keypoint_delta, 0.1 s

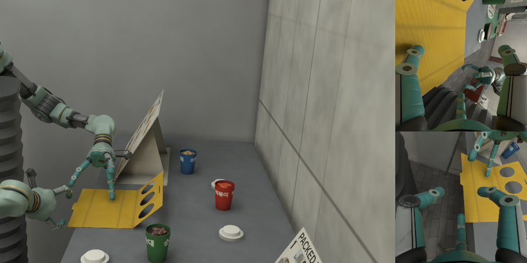R -369 638 1253, 22 50 84, 97 0 -26, 72, tips 0 -44 146, 38 22 147, -38 22 147. L -275 607 1372, 8 53 -84, 54 -73 -41, 142, tips 0 82 147, 71 -41 147, -71 -41 147. Base. Camera 683, 2 29 96, 100 -6 0

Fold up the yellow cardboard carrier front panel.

R509538513494500502503500500t500500499i500501500m500500500 L501509500499499500499499500i500500500m501500500 B500500500
